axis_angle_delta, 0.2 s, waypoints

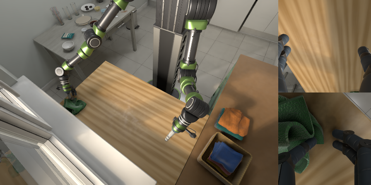R 668 -450 827, 7 7 -99, -75 -66 -10, 28, tips 0 -23 146, 12 22 147, -12 22 147. L 537 392 1037, -4 -6 -100, 96 -26 -2, 126, tips 0 72 146, 12 -71 147, -12 -71 147. Base. Camera 820 407 1833, -40 -35 -85, -57 82 -7

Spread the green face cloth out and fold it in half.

right position: 0.4 0.3 -0.4; rotation: -0.64 -0.34 -0.69 0.1; thumb: 0.0 0.0 0.0; index: 0.0 0.0 0.0; middle: 0.0 0.0 0.0
left position: 2.0 -7.1 -0.7; rotation: -0.95 0.22 -0.23 8.7; gripper: 12.5; thumb: 0.0 0.0 0.0; index: 0.0 0.0 0.0; middle: 0.0 0.1 0.0
base: 0.0 0.0 0.0
